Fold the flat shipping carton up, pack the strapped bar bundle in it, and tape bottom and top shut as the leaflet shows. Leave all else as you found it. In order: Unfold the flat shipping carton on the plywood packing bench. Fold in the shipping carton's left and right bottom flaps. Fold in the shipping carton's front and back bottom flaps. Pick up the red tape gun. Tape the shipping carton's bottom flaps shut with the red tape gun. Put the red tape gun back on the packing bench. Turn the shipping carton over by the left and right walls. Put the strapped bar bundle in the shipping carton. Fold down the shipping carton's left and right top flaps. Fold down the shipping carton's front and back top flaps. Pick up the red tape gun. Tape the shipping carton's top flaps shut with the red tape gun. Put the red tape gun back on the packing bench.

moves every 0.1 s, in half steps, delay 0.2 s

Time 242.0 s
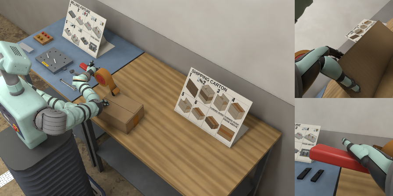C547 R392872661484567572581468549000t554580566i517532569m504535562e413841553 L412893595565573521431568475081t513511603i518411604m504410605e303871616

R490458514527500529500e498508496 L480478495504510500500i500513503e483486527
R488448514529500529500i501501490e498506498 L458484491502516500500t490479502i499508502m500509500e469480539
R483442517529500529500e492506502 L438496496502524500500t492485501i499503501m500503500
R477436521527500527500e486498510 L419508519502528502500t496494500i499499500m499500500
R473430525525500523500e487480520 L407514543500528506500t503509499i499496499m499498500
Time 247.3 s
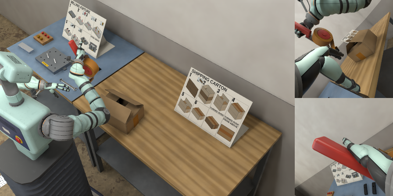C547 R380812645435496576576496565000t553581565i518532565m504534561e422844539 L351879619560580503420560500081t512511603i518411604m503411605e240838600

R576480434502488504500e580480431 L532478491501472476500
R576484432500490504500e581470423 L538480489499472476500
R580486431500492504500i500500493e575466418 L549482486497472478500
R582488431500492504500e569464416 L561482484497472480500
R582490433500494504500e561460412 L575482482493472482500
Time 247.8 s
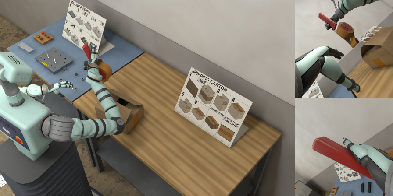C547 R400807627428490568569500573000t553581565i518532565m504534561e442843521 L360873618573565521439576480081t512511603i518411604m503411605e242849592

R582490435502496504500e553454412 L589482483488472486500
R582492435m500502493e545450409 L595478483488476494500
R582494435500498502500e537448411 L597474481486484502500
R582494437500498504500e529444413 L599468481484490509500
R582496439500500504500e521444419 L597466483481494517500
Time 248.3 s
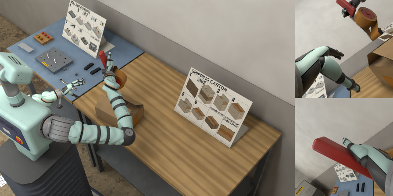C547 R423806609426485566566502575000t553581565i518532565m504534560e456833497 L384868614574558534456580459081t512511603i518411604m503411605e263864592

R582496441500502504500e512444426 L589464481481498523500
R582498441500502504500e508448432 L579462481481502529500
R582502443500502502500e500458438 L567464484483506531500
R580504445500504502500e498458448 L554468486485508534500
R580506447502508504500e496468454 L544476487487508534500
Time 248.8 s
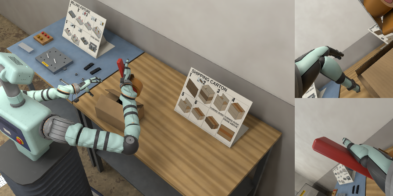C547 R447806592428481566567505574000t553581565i518532565m504534560e461821475 L408860609559577524442561446081t512511603i518411604m503411605e296866600

R582510447502510506500e495474464 L536480489487510532500
R582518449500512506500e493486468 L530484489489510532500
R578528453500514506500e491502476 L526488489489510534500e565450518
R569542460502518506500e489524482 L524492491491510534500e559438526
R557558468502522506500e486546488 L520494493491510534500e553434528
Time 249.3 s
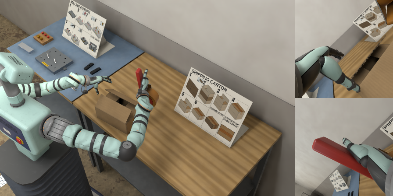C547 R471811578435475572573508568000t553581566i518532565m504534560e459814463 L420857605533594510422533446081t512511603i518411604m503411605e319856604

R533570479502524506500e480568491 L516500493491512534500e547436524
R512570490502522506500e476578497 L510502494493510530500e541440519
R500542498502514504500e482552501 L504498496495506518500e524460511
R494510500e494518504
Re500500502
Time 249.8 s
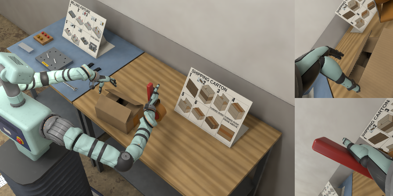C547 R483828572452469582583512554000t553581566i518532565m504534560e454827459 L424857603504600502412504453081t512511603i518411604m503411605e333839611

R494496500
hold
hold
R494494502 L496498500
R492492504 L492496502
hold
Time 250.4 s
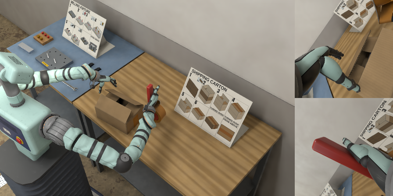C547 R483828572453468582584512553000t553581566i518532565m504534560e453830459 L424857603503600501412503453081t512511603i518411604m503411605e334837611

hold
hold
hold
R480508509500500500500 L498512498
R463520519 L500528500
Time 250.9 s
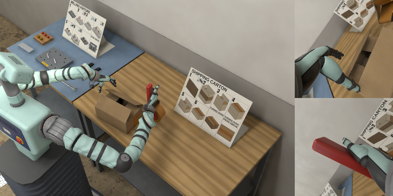C547 R482828573453468582584512553000t553581566i518532565m504534560e453831459 L424857603503600501412503453081t512511603i518411604m503411605e333837611

R459522521502502500500 L500548502
R463520517502502500500 L496564500
R474518513 L496564498
R484518507 L496552500
R488516506 L496546500
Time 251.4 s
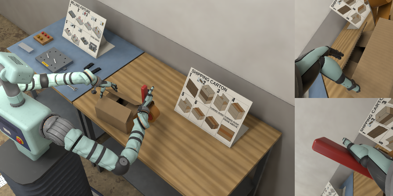C547 R475834577454466582584511552000t553581566i518532565m504534560e449840461 L424870603503600501412503453081t512511603i518411604m503411605e331842609

R486514506 L498542500
R484510509 L498536500
R482506511 L496532502
R480502513 L496524502i500501500
R480498513 L496518502t502499500
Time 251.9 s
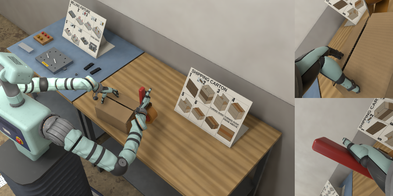C547 R471839579454466582584511552000t554581566i518532565m504534560e447845464 L425881603503600501412503454081t511511603i518410604m503410605e330846607

R488496510 L496514500
hold
Lt503500500
hold
Lm499500501
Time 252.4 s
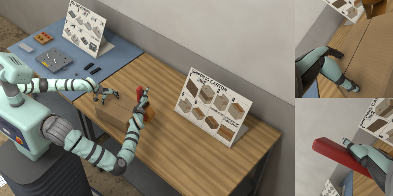C547 R469840581454466582584511552000t554581566i518532565m504534560e445848466 L425883603503600501411503454081t511510603i518411604m504411605e329847606

Lt504499500
Lt504498500
Lt504497501
Lt505496501
Lm498500500
Lt505494501
Lt506494501
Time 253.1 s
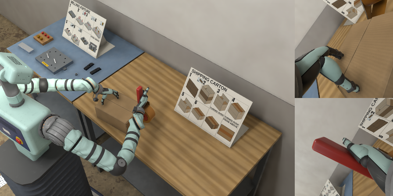C547 R468840581454466582584511552000t554581566i518532565m504534560e445848465 L425883603503600501411503454081t512510602i518411604m504410605e329847606

Lm498500501
L498506502t506496501
Lt505497501m498501501
hold
Lt504498500
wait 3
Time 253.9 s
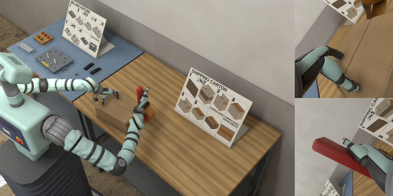C547 R469840581454466582584511552000t554581566i518532565m504534560e445847466 L425883603503600501411503454081t514509602i518411604m503410605e329847606

hold
hold
Lm499501500
Lt503498501
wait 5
Lt502497500
hold
hold
hold
hold
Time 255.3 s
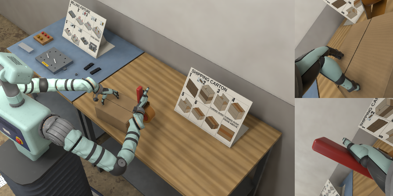C547 R469840581454466582584511552000t554581566i518532565m504534560e445848465 L425883603503600501411503454081t514509602i518411604m503410605e329847606

hold
Lm498502501
hold
Lt501497501
R486494508 Lm499502501
R471494519
R461494527
R455492533i501500493
R461482529498500500500m501502493
R471470521498500498500
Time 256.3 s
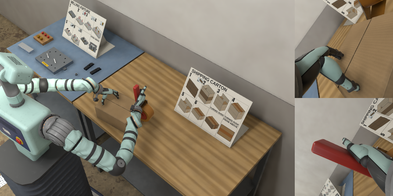C547 R464840584453467582584511552000t554580566i517532566m503534560e443851468 L425883603503600501411503454081t513509602i518411604m503410605e329847606

R471460521496500496500i501501491m501502493
R463454525492500492500
R457460531490500488500 Lm500501501
R451470534489500484500
R447486538485500481500
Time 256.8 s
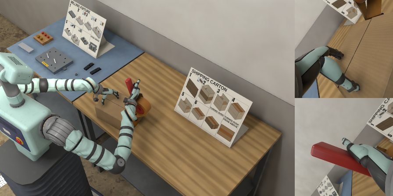C547 R457833590451478584585506552000t554580566i517530566m503533560e443852471 L425883603503600501411503454081t513509603i518411604m503411605e329847606

R445502540483500479500
R445514540483500479500
R443520540485500481500
R447520538487500484500
R453522534490500488500
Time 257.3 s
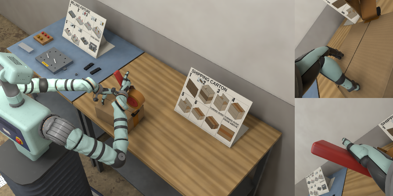C547 R443833600448504586585495552000t554580566i517531565m503533560e444854481 L425883603503600501411503454081t513508603i518411604m504410606e329847606

R457520531492500490500 Lt501498500
R459520529492500488500
R471514521494500492500e487512524 Lm499502500
Re494506508
R498498502 Lm499503500
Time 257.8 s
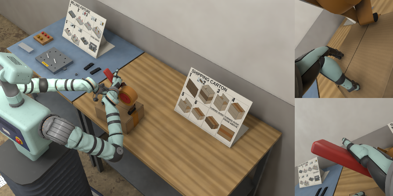C547 R431840609451523584584488553000t554580566i517531565m503533560e439858491 L425883603503600501411503454081t514508602i518411604m504410606e329847606

hold
Lt500497500
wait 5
Lt500497501
hold
Lt499497501m500504501
hold
hold
hold
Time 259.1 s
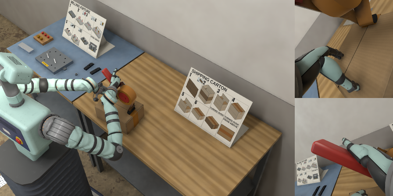C547 R430840610451526583584487553000t554580566i517531565m503533560e439858493 L425883603503600501411503454081t513509603i518411604m503410605e330847606

hold
hold
hold
Lm499504501
hold
hold
Lt499497500
hold
Lm500504501
hold
hold
hold
hold
hold
hold
Lm500505501
hold
hold
hold
hold
hold
Lt498497500
hold
hold
hold
hold
hold
Lm500506501
hold
hold
Lt498497501
hold
Lm500506502
hold
hold
Lm500505501
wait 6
Lm500505500
hold
hold
R492502506502500500500 L494478500504500494500
R484508509498500498500 L488452498508500486500m500503501
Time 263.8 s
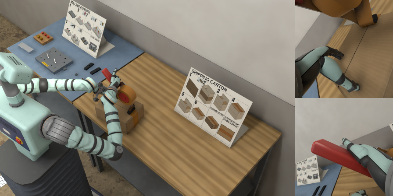C547 R430840610451526583584487553000t554580566i517531565m503533560e439858493 L425883603503600501412503453081t513509602i518411604m503412605e330847606

R482510511496500496500 L466448489511500478500t500502501m500498500
R480510511498500494500 L441462476515500472500t501504500m500496499e432530514
R480512509498500494500e492506512 L433482454517500469500t501504500m500496499e424544497
R480512509496500494500e492504512 L438502434517500467500t501502500e429554476
R482514509496500494500e490504512 L448526432517500467500m500499500e431554464
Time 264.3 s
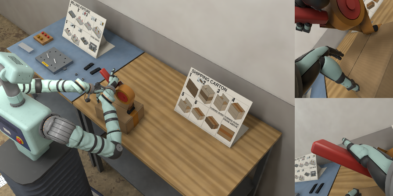C547 R427844613453532582583485554000t554580566i517531565m503533560e438859495 L417874600521597511414524455081t512509603i518411604m503412605e320851609

R486514510496500496500e490506512 L458546443519498467500e433548462
R486514510496500496500e492506512 L475560463517500467500
R486516510496500494500e492506510 L491566484517500471500
R486516510496500494500e490506510 L498560496515500474500
R486514510496500496500e490506510 L502546500511502478500
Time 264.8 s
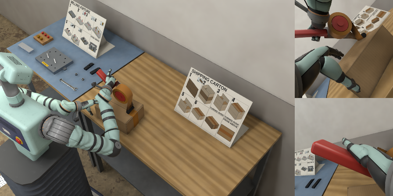C547 R422848616456541580581481555000t554580566i517531565m503533560e437859499 L407884587550583526427556461081t512511603i518411604m503411605e302864600

R490508506e492506504 L502524500506502486500
Re496504500 L500506500
L498500500
hold
R496500502 Lm500502501
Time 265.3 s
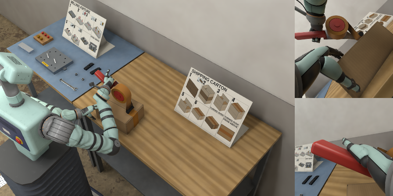C547 R420851617458546578581479555000t554580566i517531565m503533560e435859501 L408892587560573531435568465081t512511603i518410604m503409605e299867596

R482508511500500500500 L500502500
R463518525496500494500 L500506500
R451520534496500494500 Li501502501
R443514540498500498500e459514545 Li501503501m501504501
R441506542500500500500e456510547
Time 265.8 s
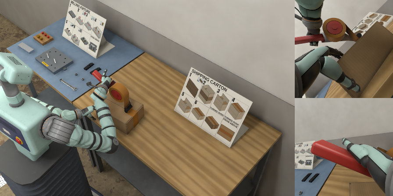C547 R415854621460551577579477556000t554580566i517531565m503533560e433860505 L408893587561573532436568466081t513511603i517409603m503408605e298867596

R445500540e455508543 L500502500i500505501m500505501
R447496538e455506541 Li500506501m500506501
R447496538e467496541 Li500507502
R445494538e477488543 Li500510503m500506502
R445496538e469488543 Li499511503m500506502
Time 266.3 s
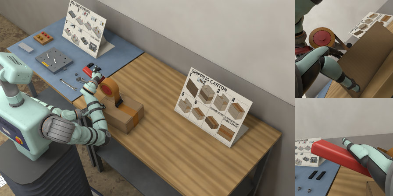C547 R400856633462553575579476557000t554580566i517531565m503533560e422862518 L408893587561573532436569466081t513511603i518410603m504408605e298867596

R441504542500500500500e457490545 Li499513504m500507502
R439508542496500496500e453488544 Li499514503
R461506525e469494527 Li499514503
R488500506e490500506 Li500514503
R500498498504500504500
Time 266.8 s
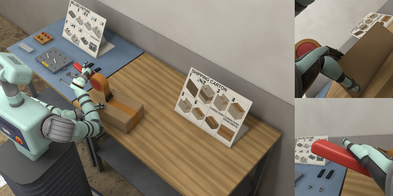C547 R384857644463556574578475558000t554580566i517531565m503533560e412858532 L408892587561573532436569466081t513511603i518412604m504410605e298867596

hold
hold
R469514521496500494500e477486525 Lm500506501
R443526540490500486500e466464551 Li499514503e498504492
R457518531492500490500e479470539 Le487518470
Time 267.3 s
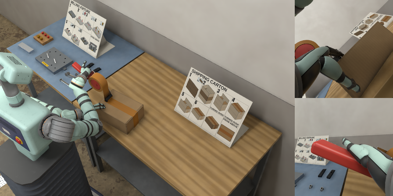C547 R383858645464557574578475557000t554580566i517531565m503533560e411858533 L408892587561572532436569466081t513511603i518412604m504410606e298867596

Re496490514 Lm500506500e480532445
Le478534431
R500494496 L500508498e482530431
R486498508500500502500e493484516 L500514498e490518454
R471502519498500498500e489470530 L498520500
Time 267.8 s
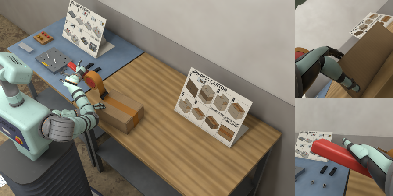C547 R376862650468563571576472559000t554580566i517531565m503533560e406852540 L408892587561573531436569466081t513511603i518412604m504411605e295873586

R471504521496500496500e485470530 L498518502
R479504515496500496500e487478522 L500516502m500508502
R492508506e496486514
R506514496e508492504 Lm500510503
R520504487e526494497
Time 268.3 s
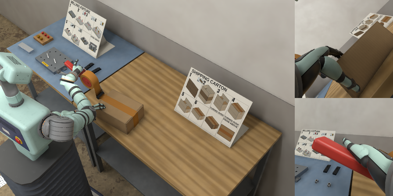C547 R370864655469565570575472559000t554581566i518531565m504533560e403847546 L408893587562572532437570466081t513511603i518409603m503407604e293875580

R527494479498500498500e540494493 Li500517504m500511503
R529492479e536498491 Lm500512502
R525494483e526500493
R518502489 Lm500513502
R512508494
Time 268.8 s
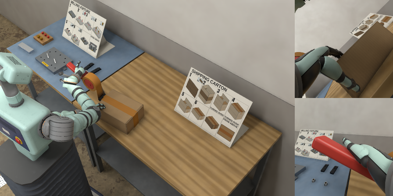C547 R374864651469564570575472559000t554581565i518531565m504533561e410846544 L407893587562571532437570466081t513511603i518409603m504407605e293875580

R500516504 Lm499514502
R486524514t499500502e473488519 Li498517504
R488526512e483482519 Lm499515502
R496524504e496484514
R510514492e514494500 Lm500515502
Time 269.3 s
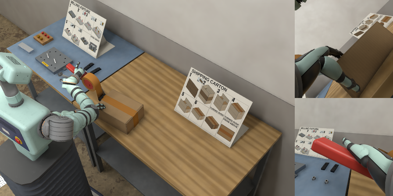C547 R372869653470565570576472559000t555580566i518531565m504533560e408845546 L408893587562571532437570467081t513511603i517409603m503408605e293875580

R525500481 Lm500516502
R527494479
R523494485
R514498490 Lm500517502
R506500498498500498500 L500512500
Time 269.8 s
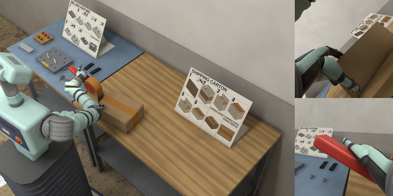C547 R375871651469564570575472559000t555581565i518531565m504533561e412845545 L408893587562571532437570467081t513511603i517410604m503408605e293875580

R498488504502500504500 L500504500
R490472508508500512500 L498494500m500517502
R488458508510500514500 L490484494498500506500i500515503m500516502
R486452506512500514500e500492506 L478478487498504504500
R482446505512500514500 L461484477498512502500m500508500
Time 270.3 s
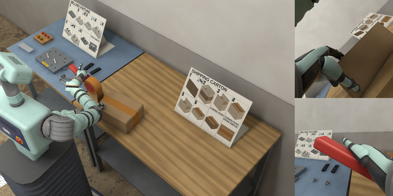C547 R375868652464558574578475558000t555581566i518531565m504533560e412845544 L408891587561572532436569466081t513511603i518415605m503415606e293875580

R480440507510500514500 L445492474500520502500m500502500
R478434513510500514500 L422502493500524502500i500498500m500497500e418468551
R473430517510500512500e485474524 L405508517498526504500i500488498m500490499e400450567
R469426521510500512500e491454534 L401510541498528506500i500486497m500488498e398432573
R469424519508500512500e497442538 L404506553498528508500e408420569
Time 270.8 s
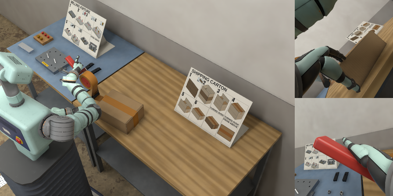C547 R369852656456542580581481555000t555581566i518531565m504533560e410844546 L393890584564574522430567476075t513511603i518424607m503422607e279871587

R484436509506500510500e503458524 L426500548498522508500m500494499e432428554
R500450496506500508500e506484506 L447496538498516508500
R508458488506500508500e504502496 L457494535500514508500i500499500
R510460488506500508500 L461492533500514506500
R510464488508500510500 L459490535500514508500
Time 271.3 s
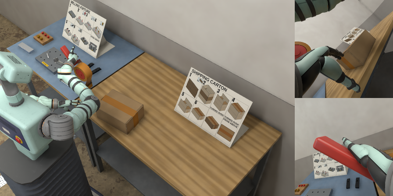C547 R365836659452530583583486553000t555581566i518531565m504533560e410835552 L372892597561579507422562490081t513511603i518411604m503411605e258853603

R512468486508500510500 L459488539500514508500
R514468486508500510500e508516488 L461486541500514508500
R517470485508500510500e502524486 L463486541500514510500
R519476483508500510500e499528482 L465484539500514510500
R523480481510500510500e503524482 L467480539500514508500
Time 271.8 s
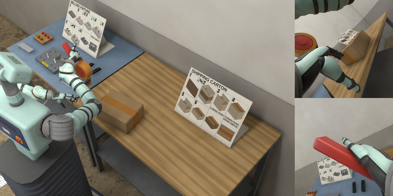C547 R368827657450517585585491552000t555581566i518531565m504533560e412838549 L360889607556583499417556501081t513511603i518411604m503410605e250839609

R523482479510500512500e511518484 L469478541500514508500
R521484481508500510500e510512486 L471480539502512508500
R512488488504500506500e506504492 L481488523502508506500
Re502498500
hold
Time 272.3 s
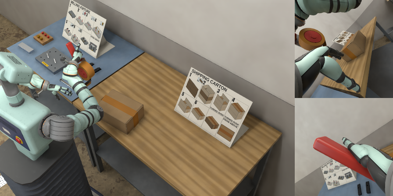C547 R373822653448504586585496552000t555581566i518531565m504533560e413845544 L351885619548587493414549512081t513511603i518411604m503410605e247827613

hold
hold
hold
R502496494496500498500 L502498496
R504498492 L504498494
hold
